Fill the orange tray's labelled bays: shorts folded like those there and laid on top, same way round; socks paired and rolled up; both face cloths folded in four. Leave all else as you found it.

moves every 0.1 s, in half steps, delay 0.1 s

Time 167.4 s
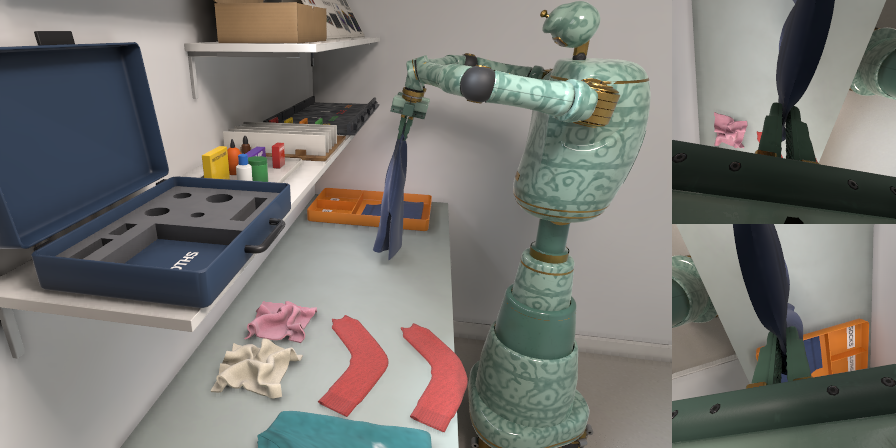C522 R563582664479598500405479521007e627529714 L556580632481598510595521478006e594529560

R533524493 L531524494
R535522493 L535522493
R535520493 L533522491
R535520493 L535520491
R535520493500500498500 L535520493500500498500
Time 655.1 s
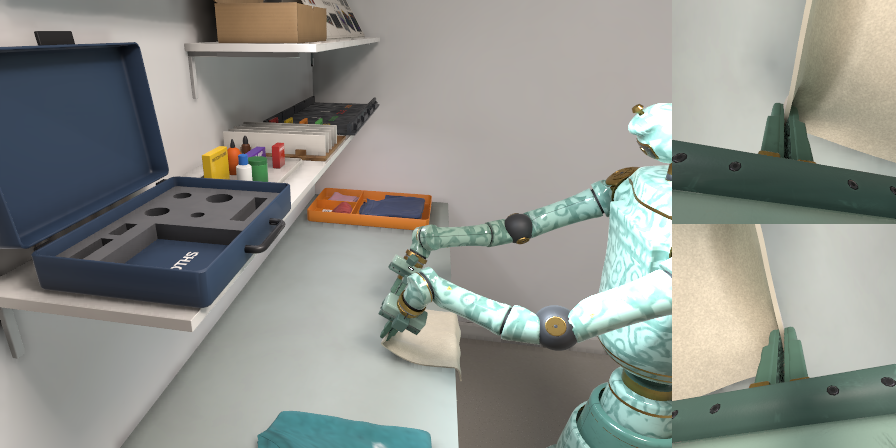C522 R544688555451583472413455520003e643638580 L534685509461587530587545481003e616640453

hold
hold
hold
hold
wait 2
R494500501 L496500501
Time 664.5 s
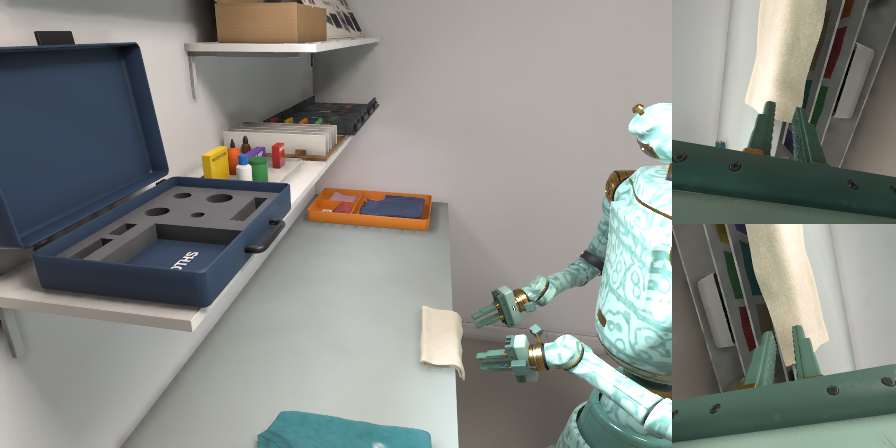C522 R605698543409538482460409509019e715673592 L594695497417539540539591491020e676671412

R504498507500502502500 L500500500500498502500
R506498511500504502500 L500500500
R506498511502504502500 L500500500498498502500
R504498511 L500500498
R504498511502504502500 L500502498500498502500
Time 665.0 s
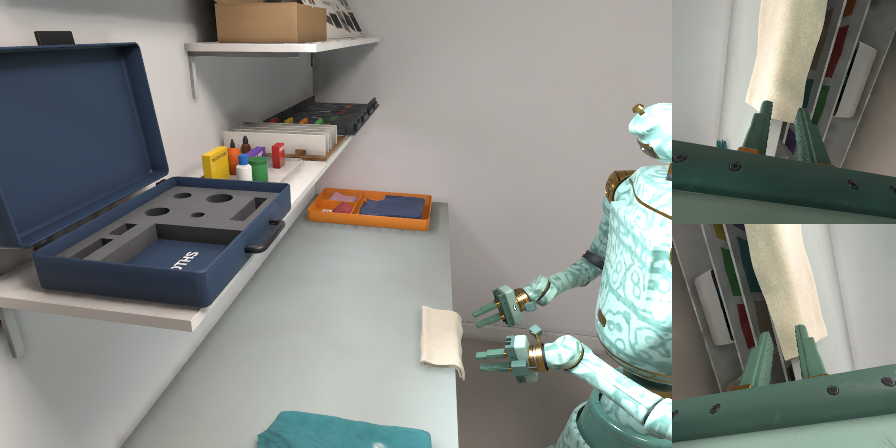C522 R606698545408537484461408509025e717673592 L594696496416539539538592491026e677671412

R504498511 L500502500500496502500
R504498511502504502500
R504498511 L500500498498498500500
R506498511500504500500 L500502498498498500500
R506498511500504500500 L500502498498498502500
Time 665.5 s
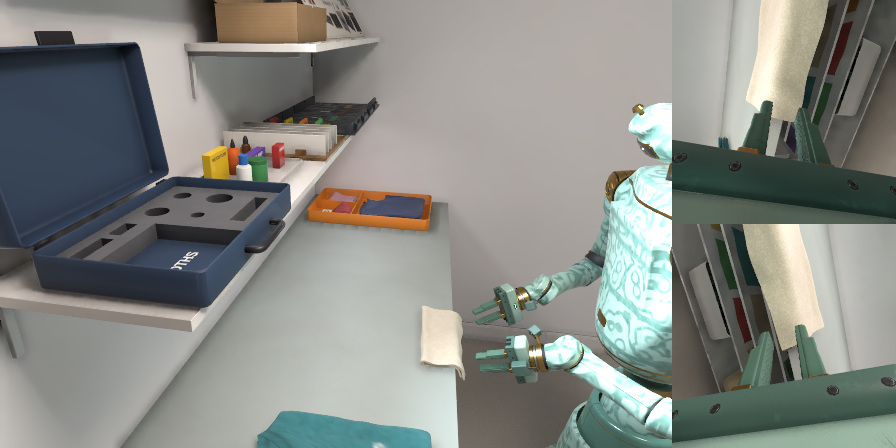C522 R607698548408536487463408508025e720673592 L594696496415538537537592492026e678672414

R504498511502504502506 L500502500500498502508
R504498511 L500500500500496502500
R504500511502504502500 L500500500
R506500511 L500500498498498502500
R506498511502504500500 L500500498498498502500
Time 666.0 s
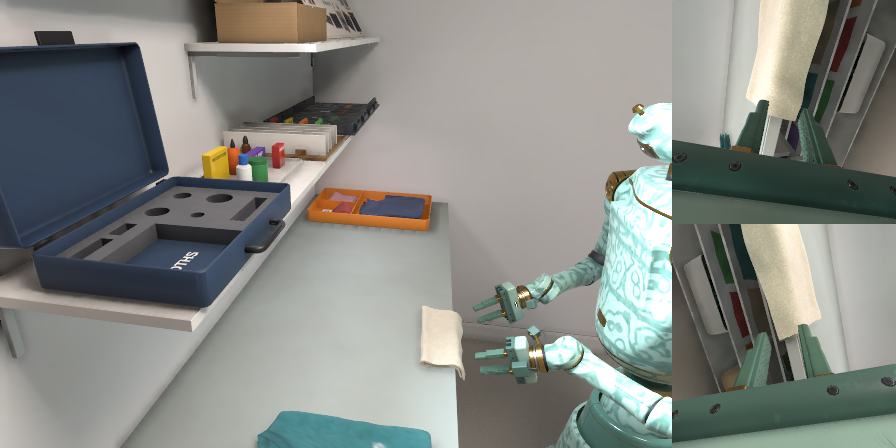C522 R608698551407536491464407508031e723672591 L594697496413537534536593492034e680673415

R504498511502504502500
R504498511500504502500 L500502500500498502500
R504498511 L500502498500496502500
R506498511502504502500
R504498511 L500500500498498500500
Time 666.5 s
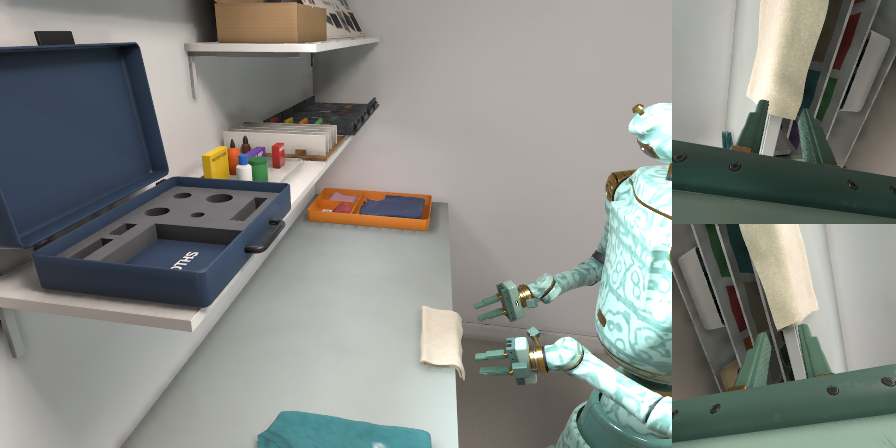C522 R610697554407535494464407509031e725672591 L594697496412535532535593493034e681673416

R504498511502504500500 L500502500498498502500
R504498511502504500500
R506498511502504502506 L500500498500498502507
R506498511 L500500498500496502500
R504498511500502502500
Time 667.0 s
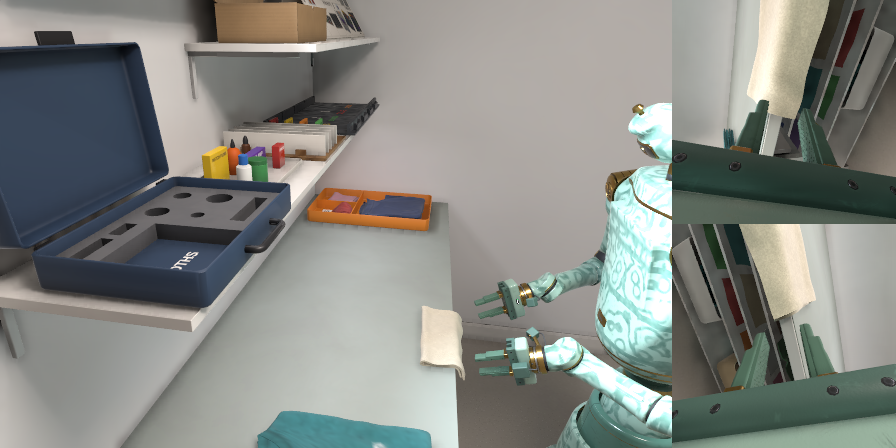C522 R611697557406534498466406508037e728672591 L593697496411534530533594493041e682674418

R503500514 L502502500498498500500
R504500511502504500500 L500502498498498500500
R504498511 L500502498498498502500
R504498509 L500500498500498502500
R504498511500502502500 L500502500500496502500
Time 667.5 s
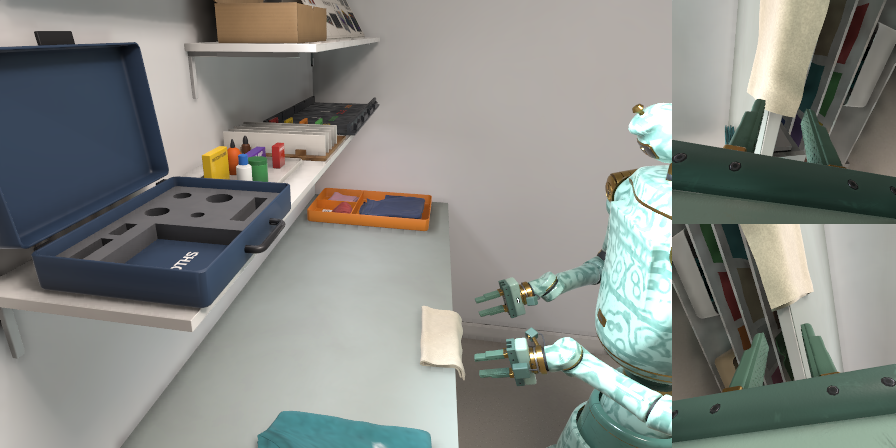C522 R612697560406534500466406508037e729671591 L593698495410533528533594493041e682674419

R504498511500504502500
R504498511502504502500 L502500500498498502500
R504498511 L502500498
R504498511500502500505 L500500498500498502507
R502498512500502500500
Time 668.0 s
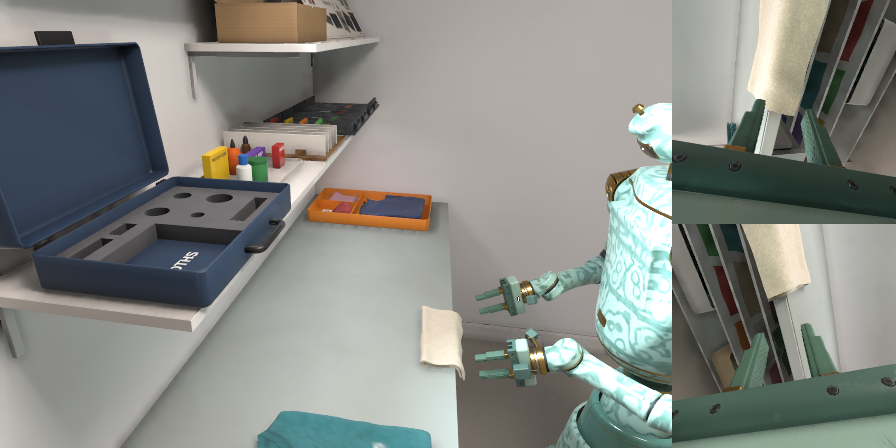C522 R613696564406533503467406507037e731670591 L593698495409532526531595493042e684675420

R500498512 L500502500498496500500
R502498512500502500500
R502498512500502500500 L500502500500498502500
R502498512502502502500 L500500498500498502500
R502498512 L500500498498498502500
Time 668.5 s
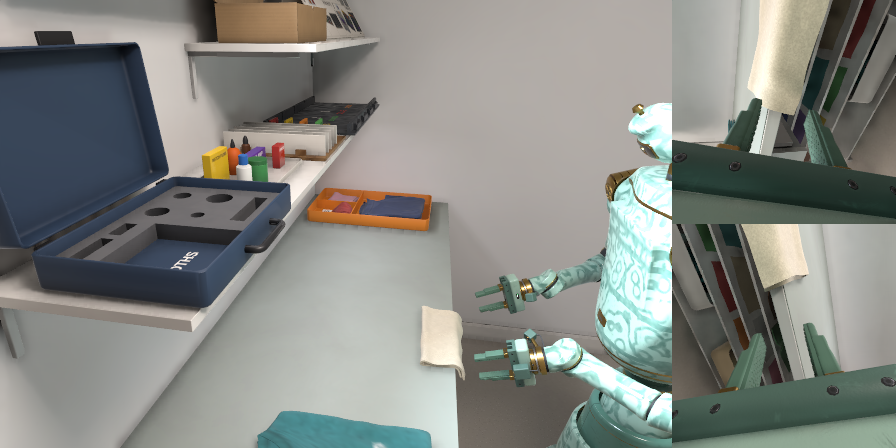C522 R614696567406533505467406508042e732670592 L593699495408531524530595494048e685675422

R502500512500502500500 L500500500498498502500
R502500512 L500502500500498502500
R502498512500502500500
R502498512 L500500498500498502500
R502498512502502500500 L500500498498496502500
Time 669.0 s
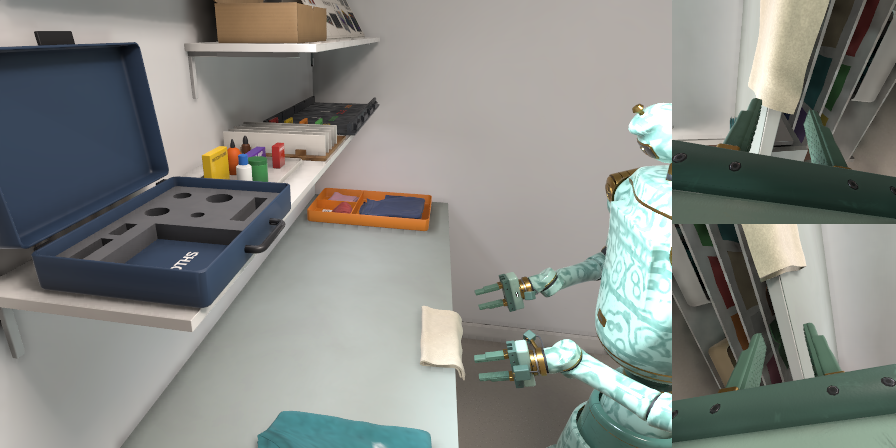C522 R614696570406533506468406508042e733669593 L593699495407530522529596494048e685676423

R502498512502502500504 L500502500498498502512
R502498512 L498502500
R502498512 L496502499500500502500
R500498512500502502500
R500498512 L496500499500500502500
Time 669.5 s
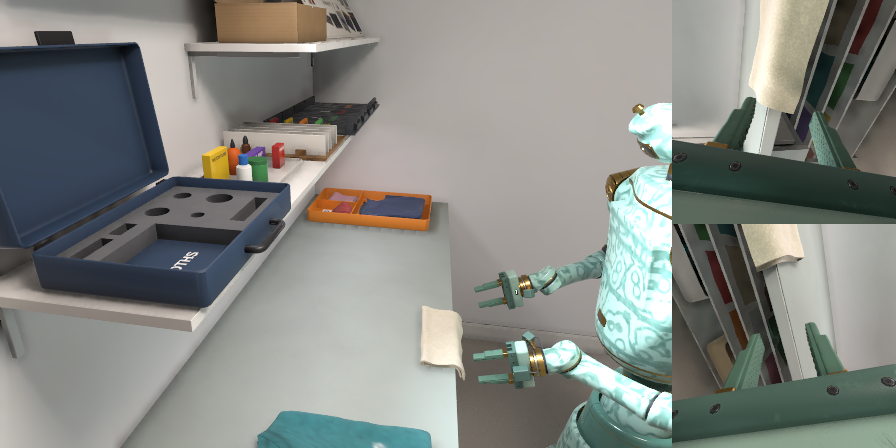C522 R615695573406533508468406507046e734668595 L592700495406528521527596494060e685676424

R502500510500502500500 L496500499500500502500
R504500509 L496502499500498502500
R502498512 L496502499501500504500
R502498512500502500500
R502498512 L498500500500500502500
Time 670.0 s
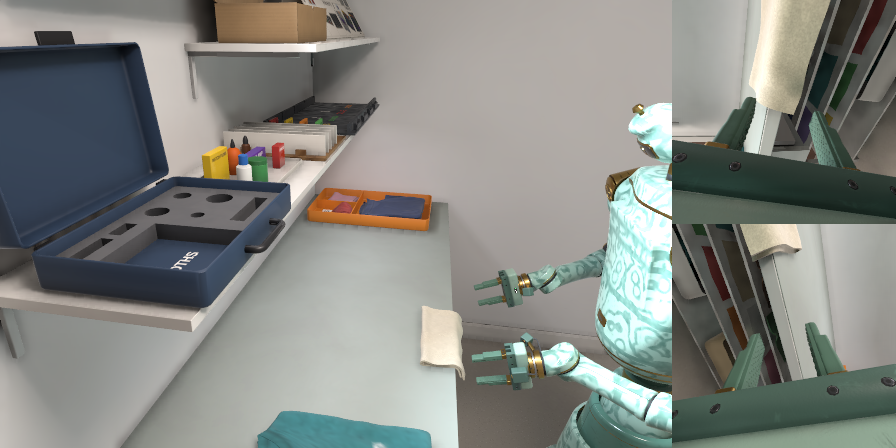C522 R615695576406532509468405507046e735667596 L591700494406525521525597494060e685676424

R502498512502502500500 L496502501
R502498512502502500504 L496502501500500502508
R502498512 L496502499
R502498510 L496500499500500502500
R502498512500502502500 L496500499
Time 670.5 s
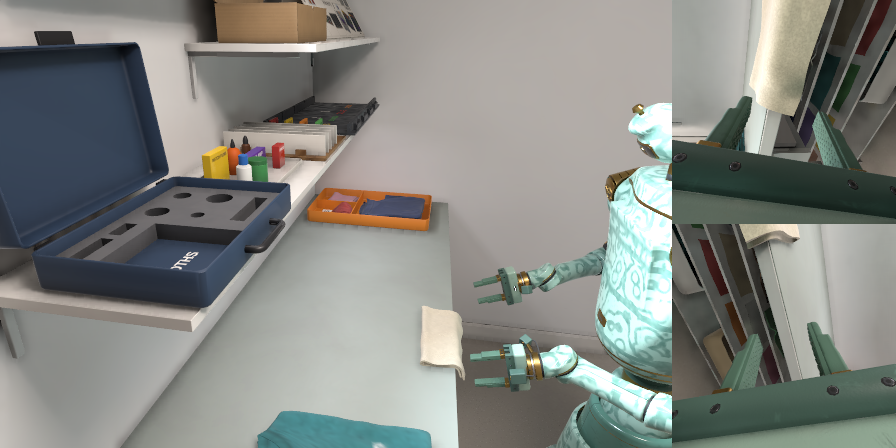C522 R616695579406533511468406507050e735666597 L590701495405524521524597494068e684676424

R502498512 L496500501500500502500
R502498512 L496500501
R502498512 L496502501500500502500
R502500512500502500500 L496502499
R502500510 L496500499500500502500
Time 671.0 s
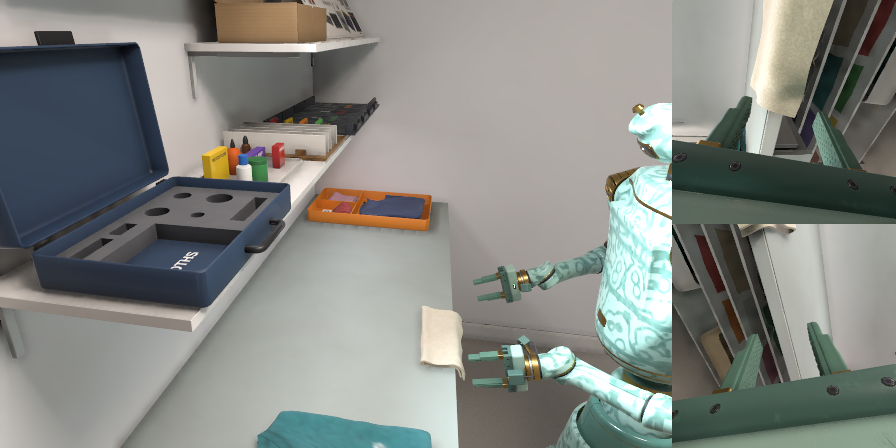C522 R617695583406532512469405507050e737665598 L589701495405522521522597495068e683676425

R502498510502502500500 L496500499
R502498512 L496502501500500502500
R502498512 L496502501
R502498512500502500505 L496500501
R502498512 L494498501
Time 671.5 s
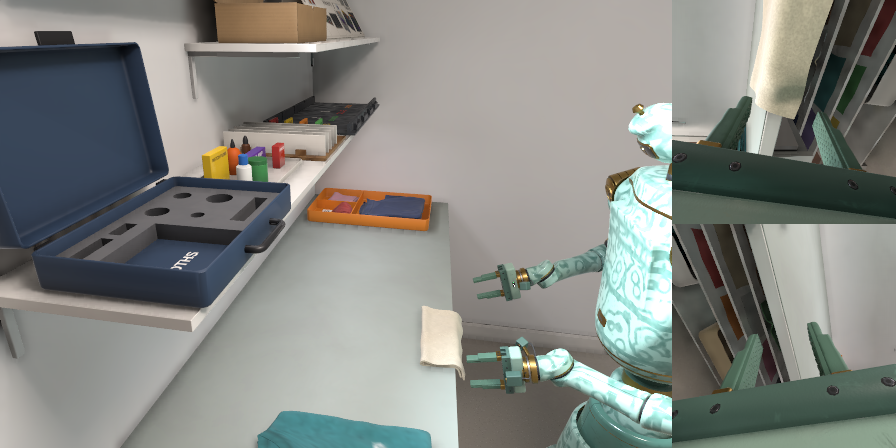C522 R617695586406532513469405507054e737664599 L588702495405521521521598495068e682676425

R500498512 L492500502
R500498512500502502500 L492500502
R502498512 L494500499
R504498511502502500500 L494500499
R502498512 L494500501
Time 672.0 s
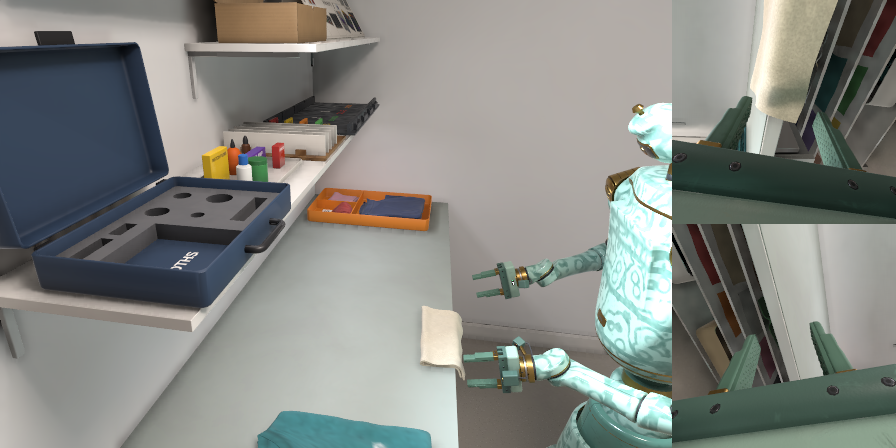C522 R618694589406531515470405507055e738664599 L586702495404521521521598495068e681677426

R502500512 L494500501
R502500512500502500500 L494500501
R502498512 L494498501
R502498512500502500500 L494498501
R502498512500502500504 L492500502
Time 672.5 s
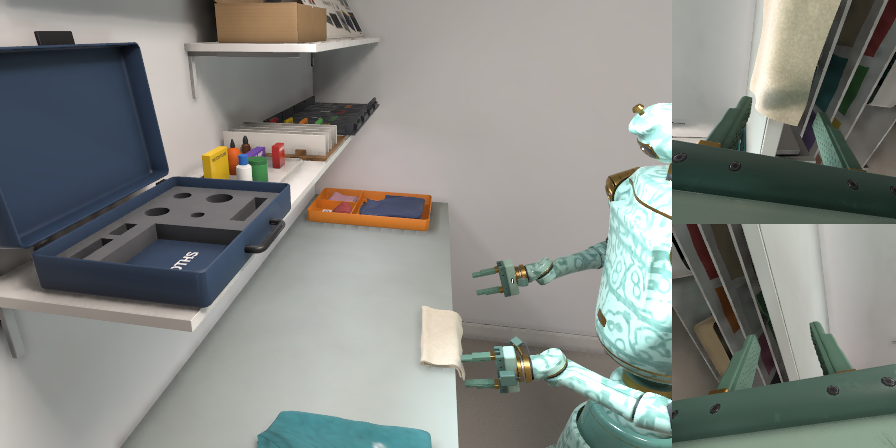C522 R618694592406531516469405507055e739663601 L584702495405521521521598495068e680677427

R502498512 L492500502
R502498512502502502500 L494498501
R502498512 L494498501
R502498510 L494500501
R502498510 L494500501
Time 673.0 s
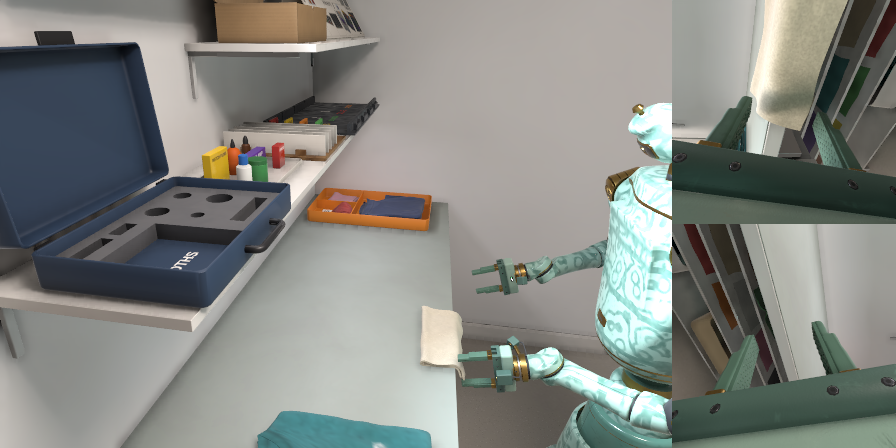C522 R619694595407531518470405507059e740662601 L582701496405521521521598495068e678677428

R502500512500502500500 L494498501
R502500512 L494498501
R502498512500502500500 L494498501
R502498512 L494500501
R502498512500502500500 L494500501
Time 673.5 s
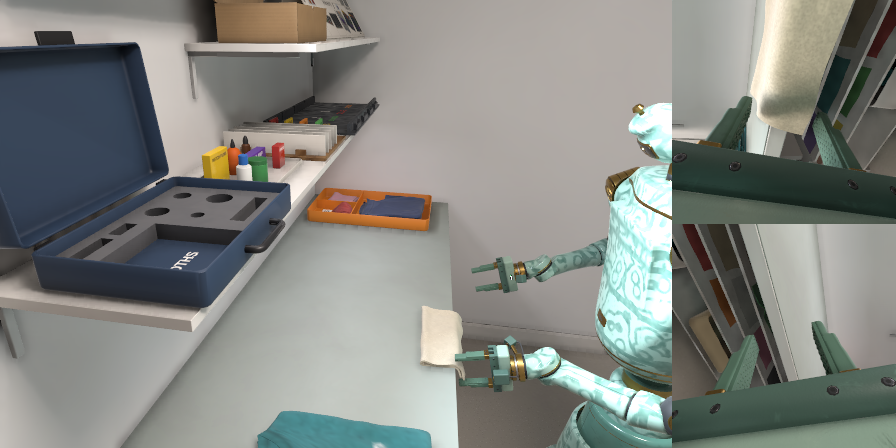C522 R619693598407531519470405507059e740661602 L580701496404521521521598495068e677677428

R502498512 L494498501
R502498510 L494498501
R501498506 L496500501
hold
hold
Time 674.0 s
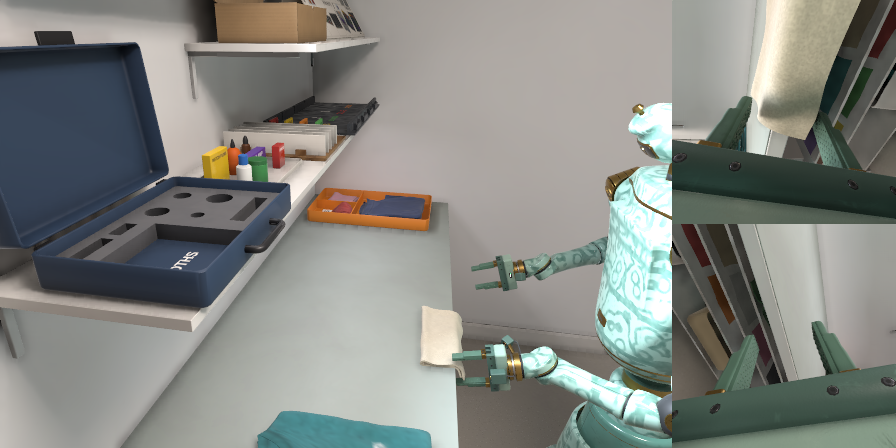C522 R620693601407531520470405507059e741660603 L579701497405521521521598495068e676677429

hold
L500494500500500502500
L500490500
L500490500
L500490500502500500497
R500500500 L502488500
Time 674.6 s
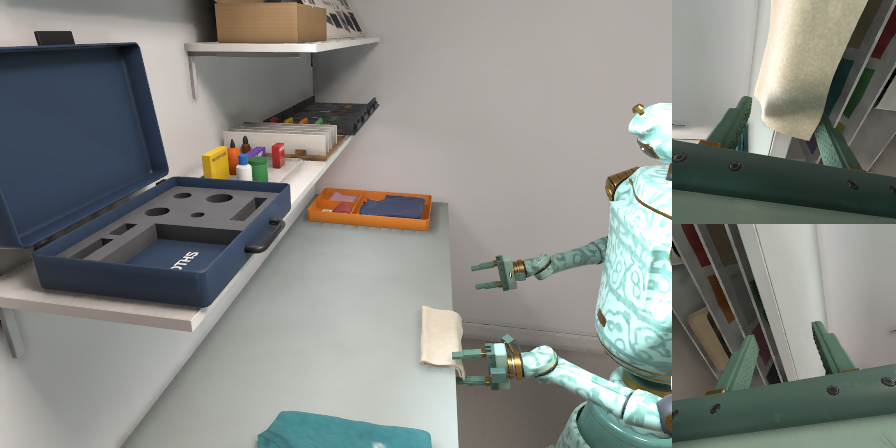C522 R620693601407531520470405507059e741660603 L579700497404520521520598495068e676677429

L502488500500500500495
L502490500
L504490499500500500490
L504490499
L504492499500500500487
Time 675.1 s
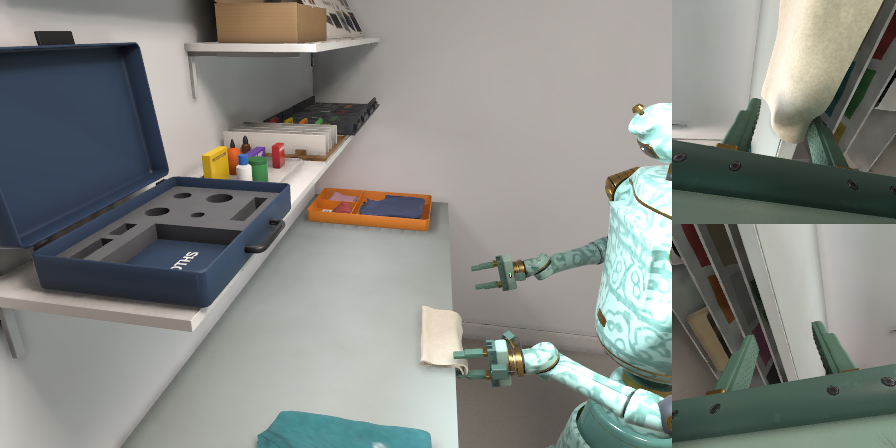C522 R620693601407531520470405507059e740660603 L579697496404521521520598496050e677677428

L506494499
L506496499500500500489
L504498499
L504498497500500502490
L504500497500500502490e496498493
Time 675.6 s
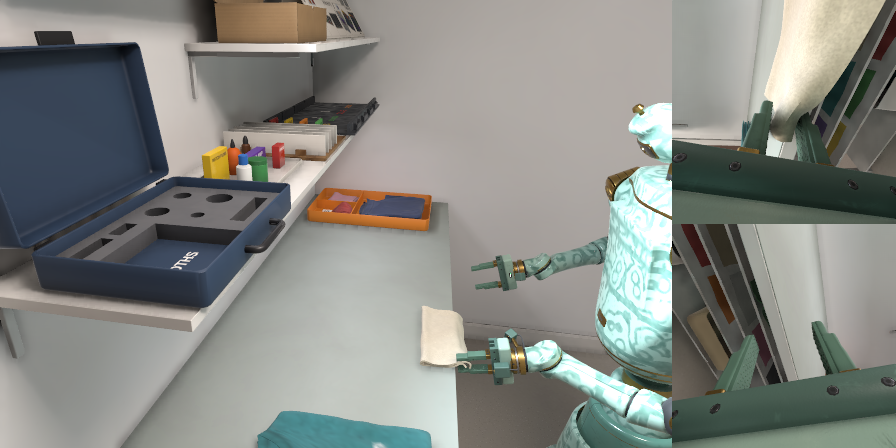C522 R620693601407531520470405507059e740660603 L580696496404521521520598496026e677677428

L502502500500500500500
hold
hold
hold
L502498500500500500503
hold
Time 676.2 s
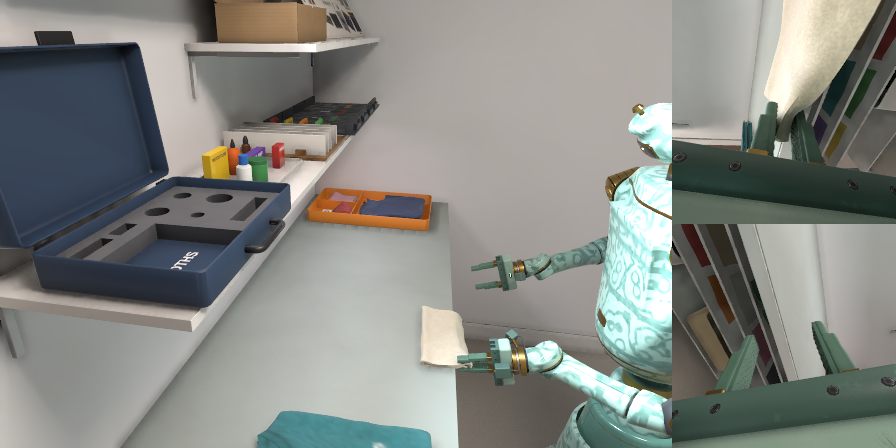C522 R620693601407531520470405507059e740660603 L581696496404520521520598496016e677676427

hold
L500500500500500500497
hold
hold
hold
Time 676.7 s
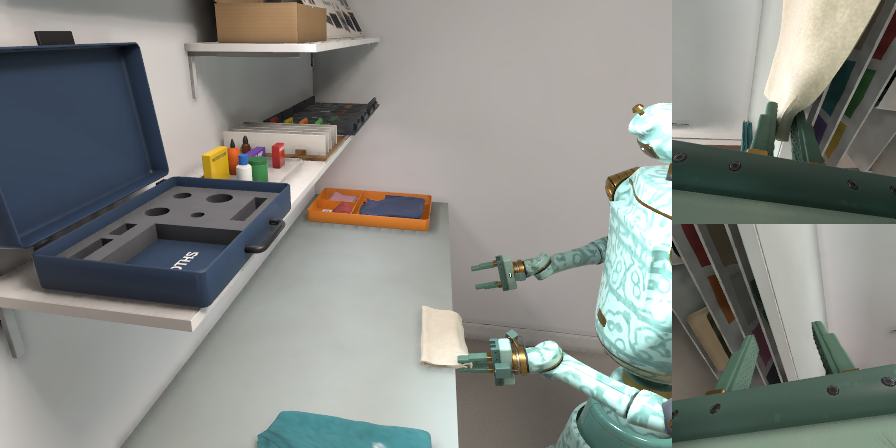C522 R620693601407531520470405507059e740660603 L581696496404520521520598496016e677676427

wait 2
L500500500500500500503
R494494489499500496492
R480482461495496485500 L500498500500500500497
R469474439491492475491
R468472431490492471500
R469470429490490469492
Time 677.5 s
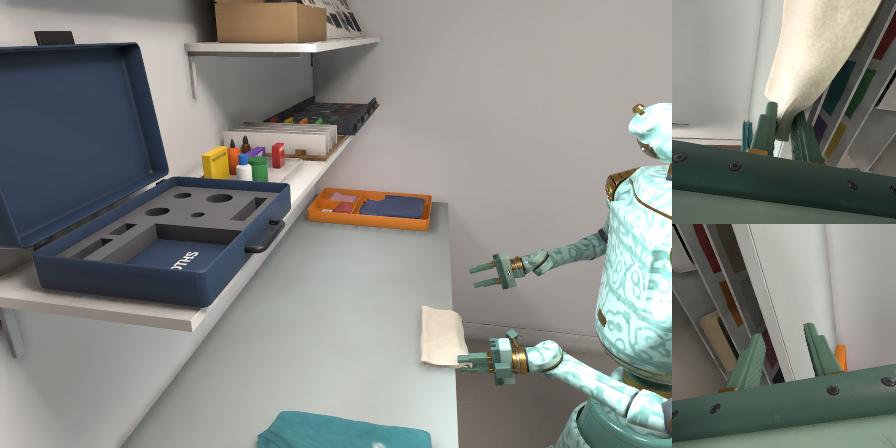C522 R615689592411543515459410510043e729660611 L581696496404520521520598496016e677676427

R469470427490490469500
R467472427490490469492
R465476428490490469500 L500500498500500500503
R465482428488492472495
R462492426487494474500
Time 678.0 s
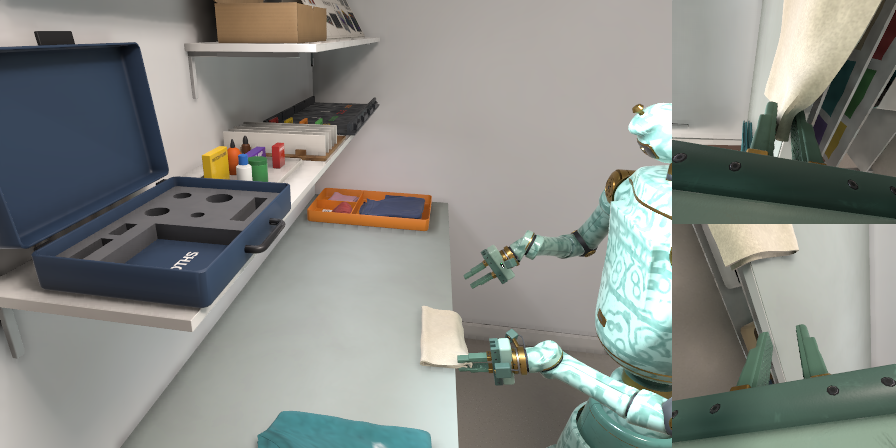C522 R606683575423564505437424514027e709665608 L581696496404520521520598496016e677676427

R460500424487494476494 L502500500500500500497
R458502425487494476500
R458500425487494476495
R458500425487494476500 L500498500
R460500424487496476496
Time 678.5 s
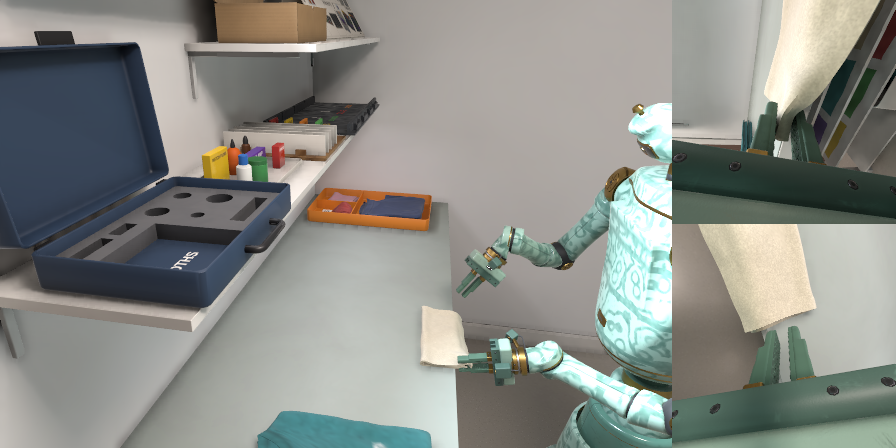C522 R594682553442581491419444518011e680668590 L581696496404520521520598496016e677676427

R460500424487496476500
R460498424487494476495 L500500500500500500503
R458498425487494476500
R460502426489496478500 L500498500500500500497
R464514426490498480500
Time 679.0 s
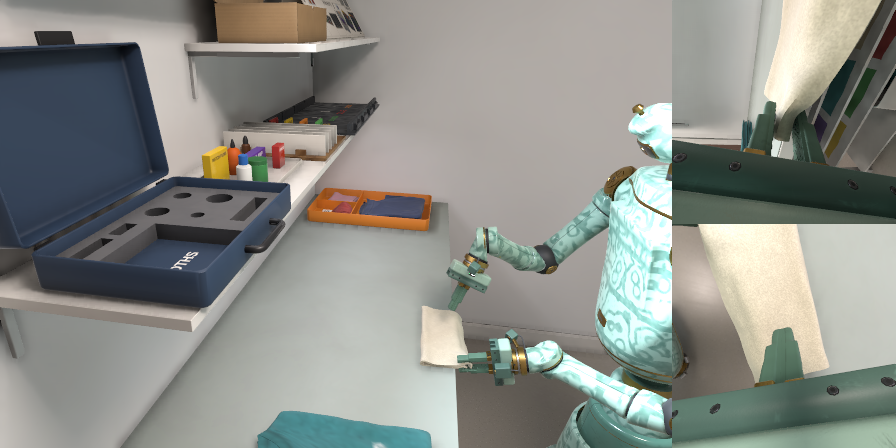C522 R583682534460589479409464520000e664663577 L581696496404520521520598496019e677676427

R467522427489498484500
R467526427489498484500
R468530431489500486500
R471540441492500489500
R481542457495500495500
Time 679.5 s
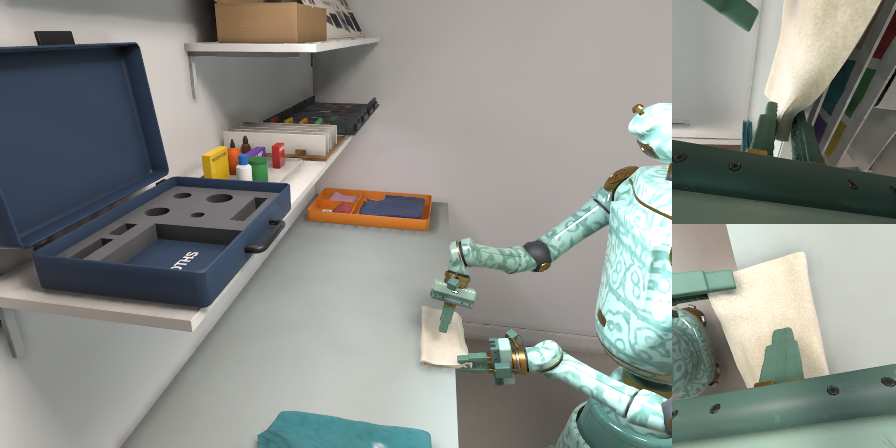C522 R573690513478592469403484521000e649651559 L581696496404521521520598496016e677676427

R492524479
hold
R500500502
hold
hold
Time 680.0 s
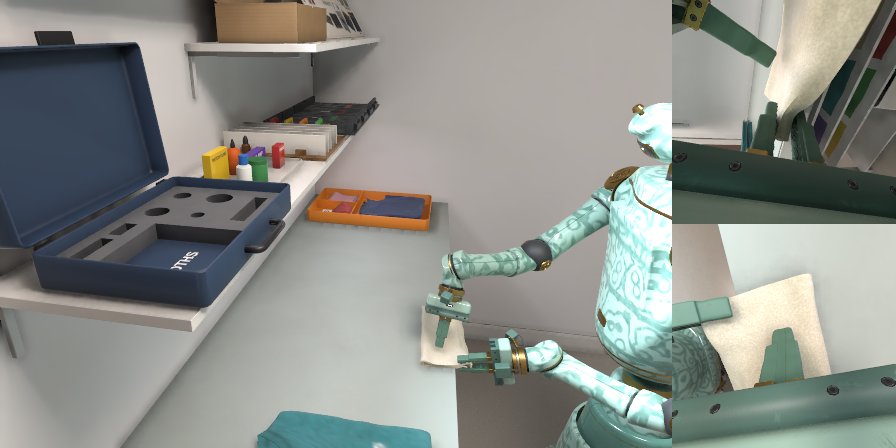C522 R571694509479592467403485521000e649649557 L581696496404521521520598496016e677676427

hold
R498500500
hold
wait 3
R502502500498500498500
R502504500
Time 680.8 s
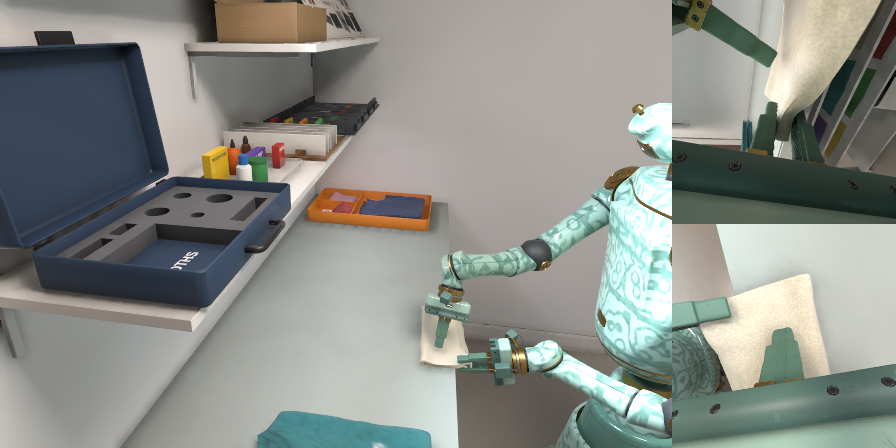C522 R571694509479592467403486521000e648649557 L581696496404521521520598496016e677676427

R500504500
R500504500
R500504500
R502504500
R502504500
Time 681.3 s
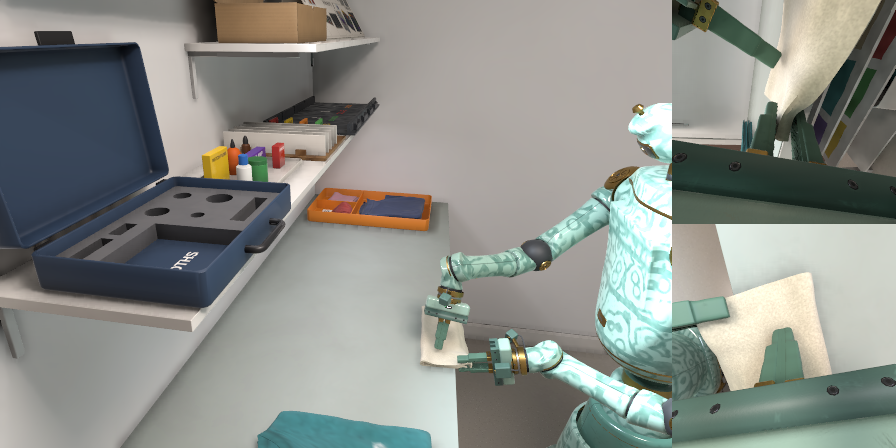C522 R571696509479592466403486521000e648649557 L581696496404521521520598496016e677676427

hold
R500502500
R500504500
R500504500
R502504500
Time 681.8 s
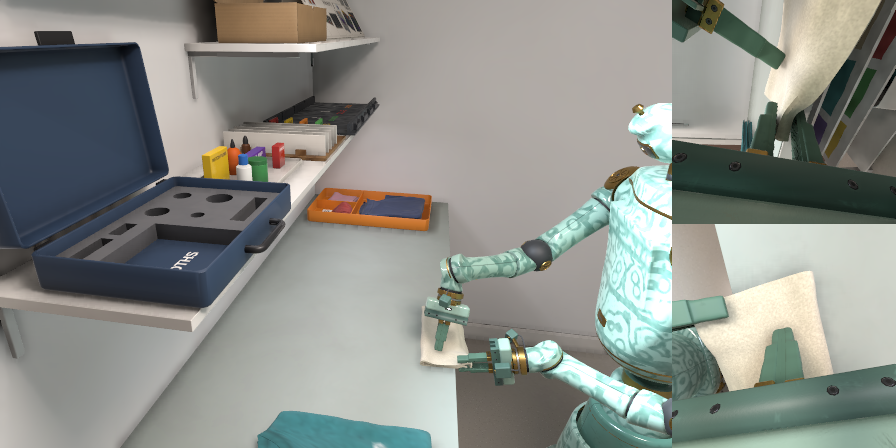C522 R571697509479592466403486521000e648649557 L581696496404521521520598496016e677676427

R502504500
hold
R500504500
R500498500
hold
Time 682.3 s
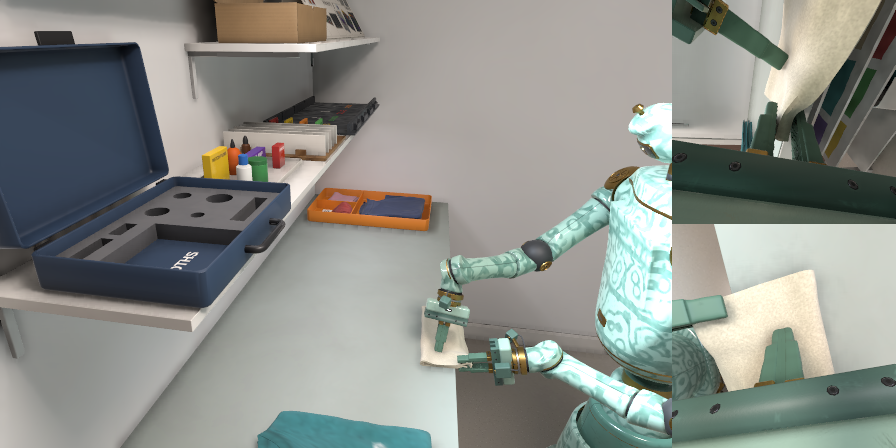C522 R571697509479592466403486521000e649649556 L581696496404520521520598496016e677676427

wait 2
R502500500
hold
R500500500
R498500500
R496500501
R494500501498500500500
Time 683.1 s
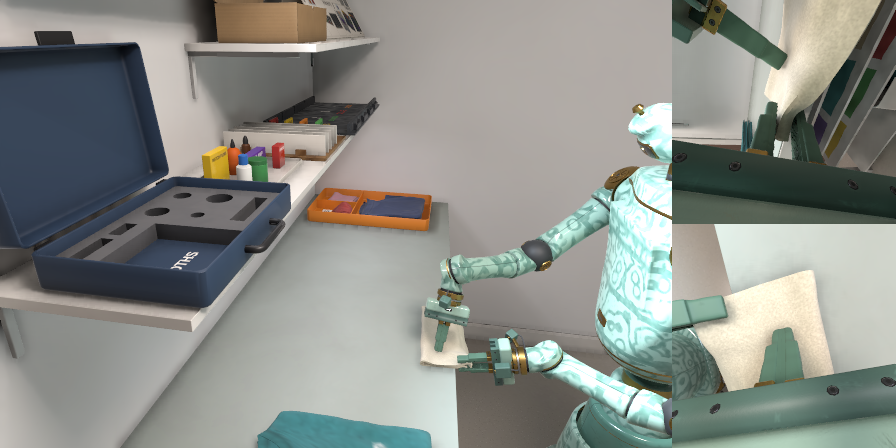C522 R571697509480592466403486521000e648649556 L581696496404520521520598496016e677676427

R494500501
R496500501
R496500501
R494502501
hold
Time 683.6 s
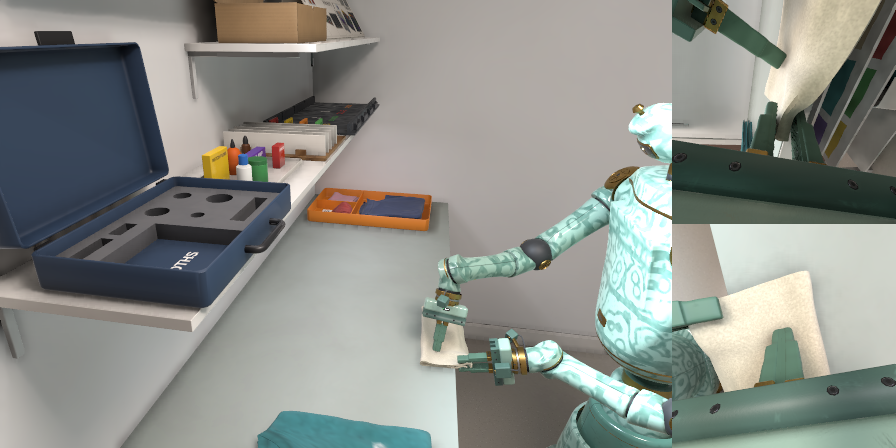C522 R570697509480592466403486521000e647648556 L581696496404520521520598496016e677676427

R498500502
R498500502
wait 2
R500502500
R498504500502502500500
hold
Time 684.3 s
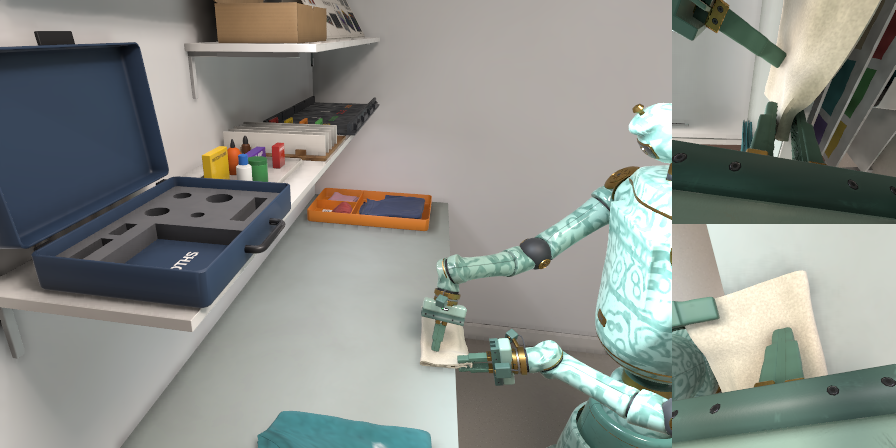C522 R569698509479592465403486521000e647648556 L581696496404520521520598496016e677676427

R494502501
R492502502
R492502502
R494502501
R494502501
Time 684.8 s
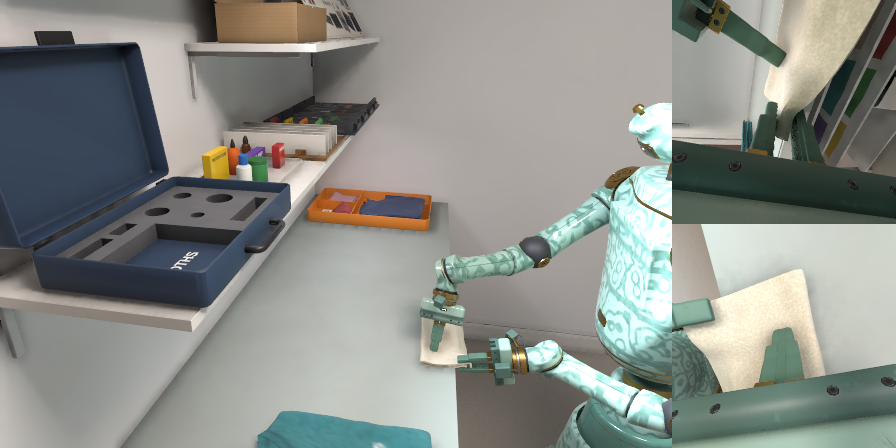C522 R568698509480592466403487522000e646646555 L581696496404520521520598496016e677676427

R496502501500500502500
hold
hold
R496502501 L500498500500500500503
R494504501
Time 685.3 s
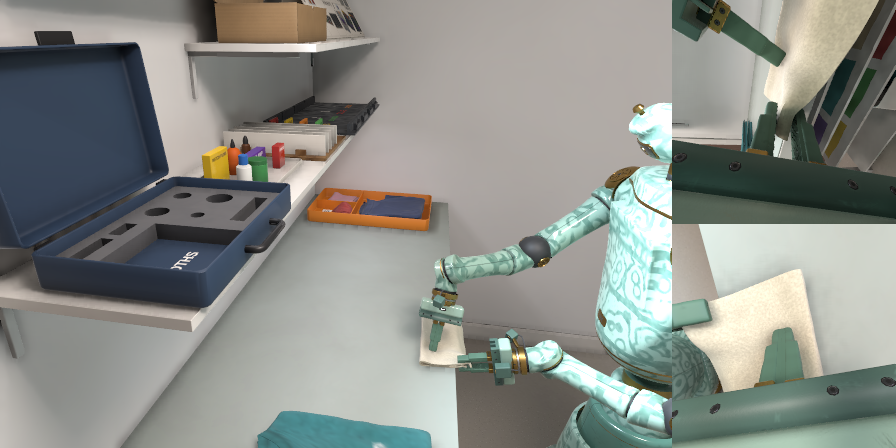C522 R568698509479592466403486522000e646646555 L581696496404520521520598496016e677676427

R494502501
R494502501
R494504499 L500498500
R494504499
R494504501 L500498500500500500503
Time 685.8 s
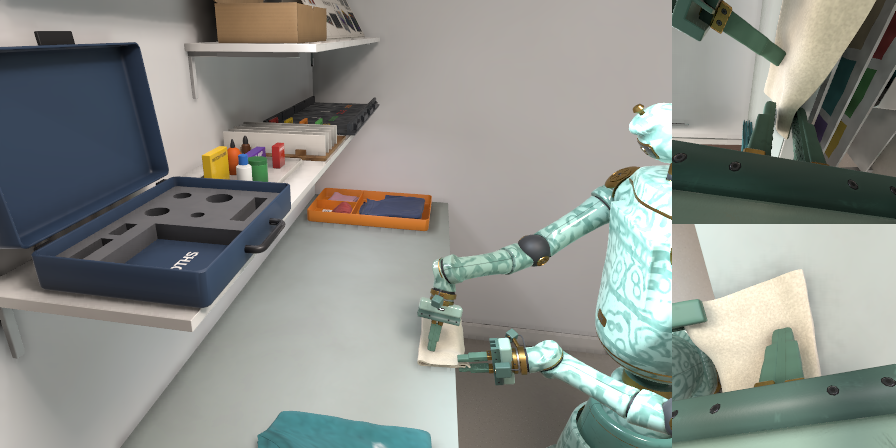C522 R566698510479592466403486521000e645644555 L581696496404520521520598496019e677676427

R492504502
R492504502
R492504502
hold
hold
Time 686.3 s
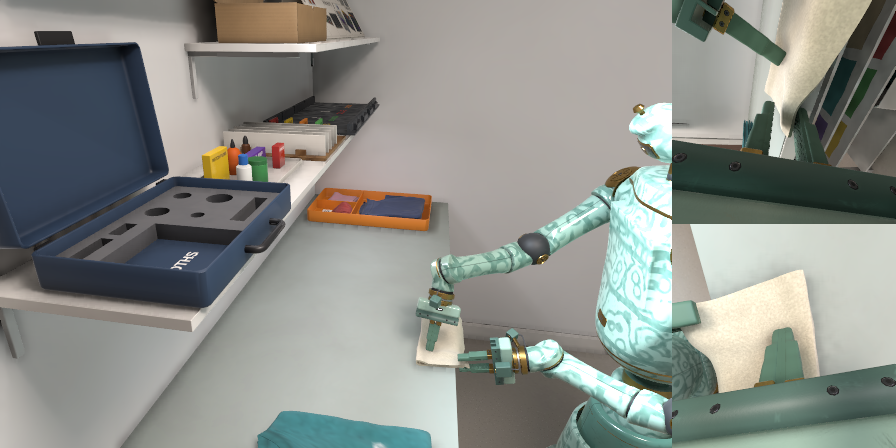C522 R565698510480592466403486521000e644642554 L581695496404520521520598496022e677676427

L500498500
R498504500
hold
L498502500500500498492
L498506500
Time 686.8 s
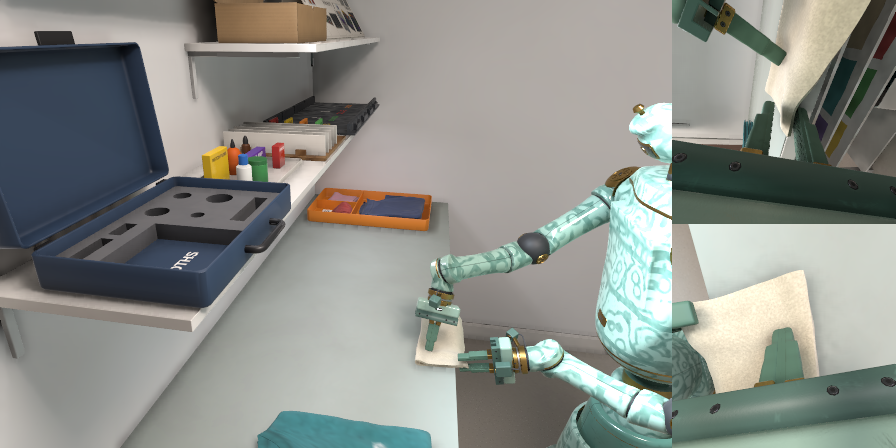C522 R565698510479592466403486521000e644642554 L581695496404520521520598496022e677676427

L500510500500502500493
L500510500500502500493
L500508500
hold
hold
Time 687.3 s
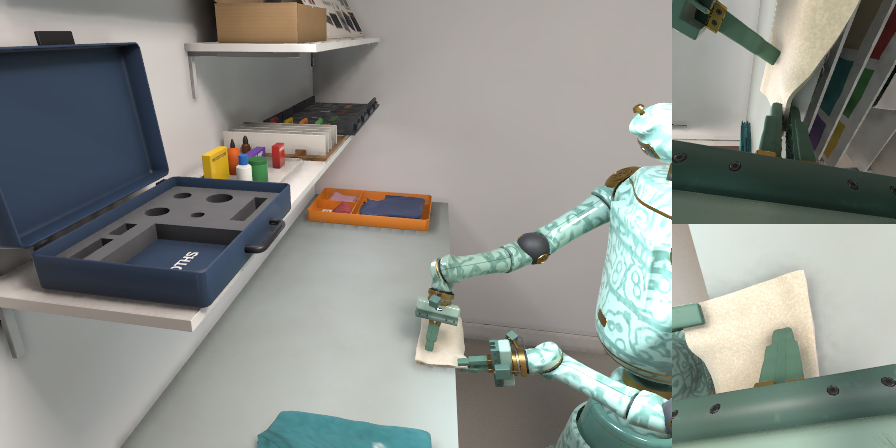C522 R565698510479592466403486521000e644642554 L581697496405521521521598495006e677676427

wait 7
L498500500
hold
hold
hold
R498496500
R500490502
R500486502
R502484502500498502500 L500500500
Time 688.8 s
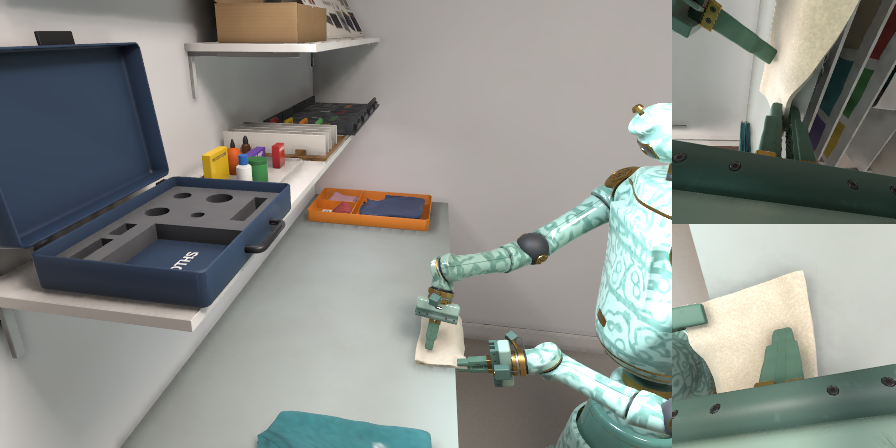C522 R565696510479592466403486522000e644643554 L581697496405521521521598495006e677676427

hold
hold
hold
R517474521503502505500
R535450542506502511500
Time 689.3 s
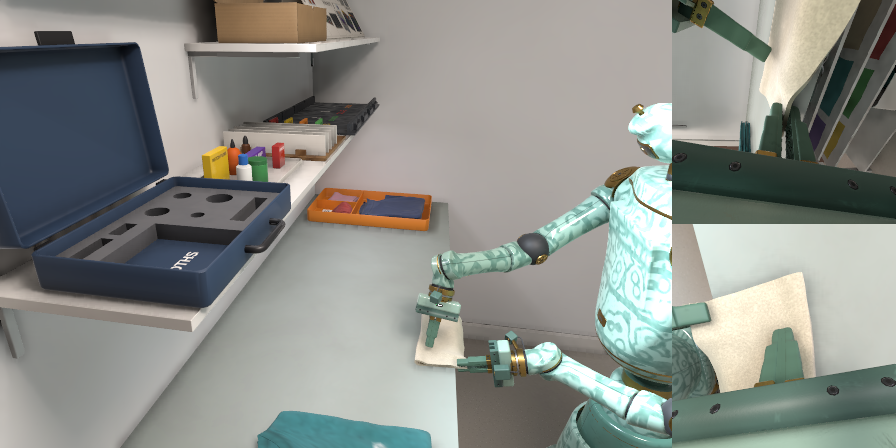C522 R566693512477592467404484521000e646646557 L580698496405521521521598495006e677676427

R544448556507502515500
R545460558509502516510
R544478565512504518508
R543490571513504522511
R544496575513504522500
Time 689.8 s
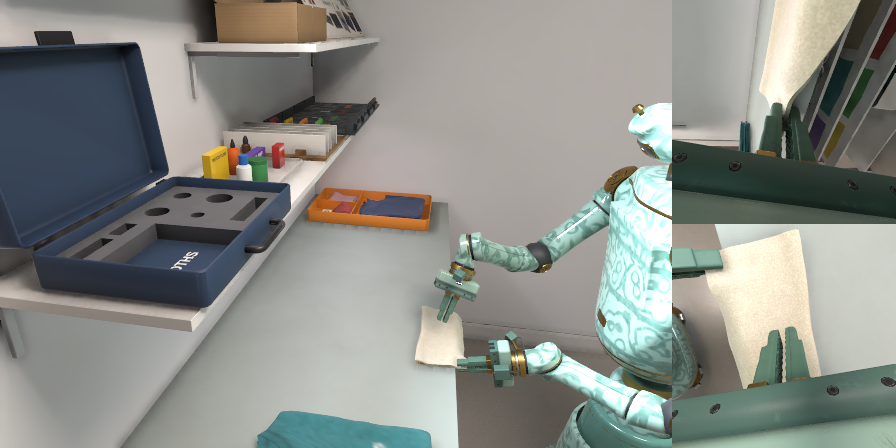C522 R578684528461589477409465522011e659660573 L580698496405521522521598495006e677676427

R544498577513504522505
R546498576513504522500
R546498574513504522505
R544496575513506524500
R544496575513506524504
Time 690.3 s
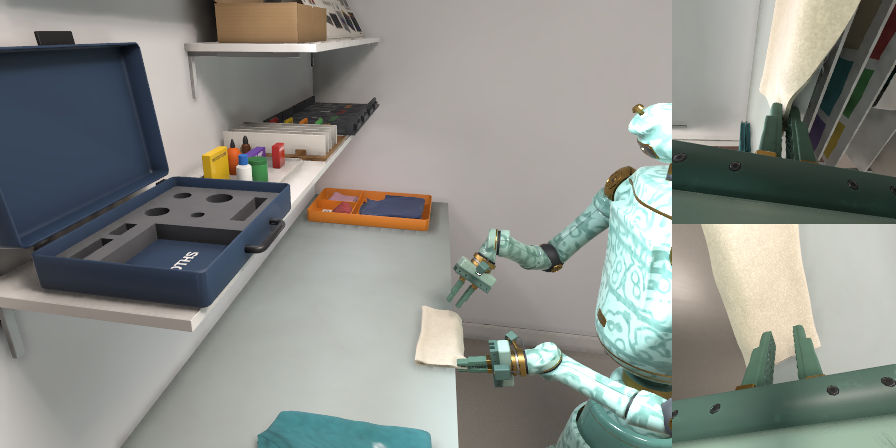C522 R590683548442581489419444520021e678667590 L580697496405521521521598495006e677676427

R546496574513504522500
R546496574513504522505
R544496575513506524500
R543498573513506524508
R539508572511506524500
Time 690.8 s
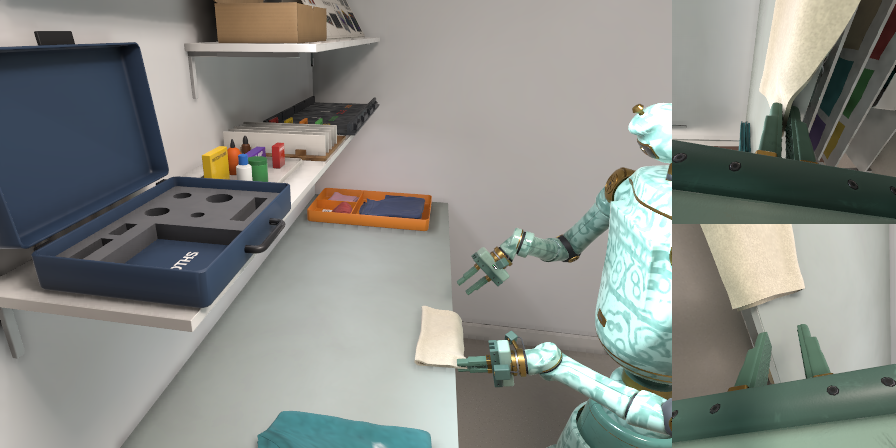C522 R601682566427568500433428516038e696666604 L581697496405521521521598495006e677676427

R538518574511508524507
R538524574511510526500
R537524572510510527507
R537524572510508527500
R538522574511508526508
